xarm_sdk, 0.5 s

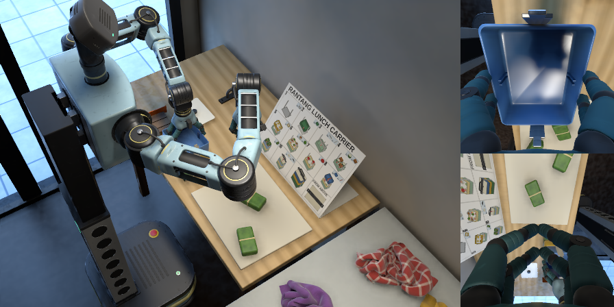R 408 -235 1148, 0 0 -100, -100 -1 0, 0, tips 19 -5 130, 19 8 131, -19 10 130, -19 -4 130. L 312 14 960, 0 0 -100, 100 0 0, 112, tips 19 66 130, 19 -66 130, -19 -66 130, -19 66 130. Base. Camera -182 -1055 2312, 34 53 -78, 84 -54 0
right.set_servo_cartesian([407.6, -235.5, 1148.0, 179.9, 0.1, -89.6])
right.set_gripper_position(0)
right.move_thumb(18.8, -5.2, 130.2)
right.move_index(18.6, 7.8, 130.6)
right.move_middle(-18.6, 10.1, 130.0)
right.move_ring(-18.6, -3.8, 129.8)
left.set_servo_cartesian([312.5, 13.8, 960.1, -179.9, -0.1, 90.3])
left.set_gripper_position(850)
left.move_thumb(18.6, 65.9, 130.0)
left.move_index(18.6, -66.5, 130.0)
left.move_middle(-18.6, -66.3, 130.1)
left.move_ring(-18.6, 66.4, 130.3)
base.move(0.0, 0.0, 0.0)

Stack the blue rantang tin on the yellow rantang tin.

right.set_servo_cartesian([407.6, -235.7, 1147.9, 179.9, 0.1, -89.6])
right.set_gripper_position(4)
right.move_thumb(18.9, -3.1, 129.4)
right.move_index(18.6, 4.2, 128.6)
right.move_middle(-18.6, 8.7, 128.8)
right.move_ring(-18.6, -1.9, 128.9)
left.set_servo_cartesian([313.6, 12.8, 958.0, -179.9, -0.1, 90.3])
left.move_thumb(18.6, 68.0, 130.0)
left.move_index(18.6, -68.8, 129.8)
left.move_middle(-18.6, -68.7, 130.0)
left.move_ring(-18.6, 68.5, 130.2)
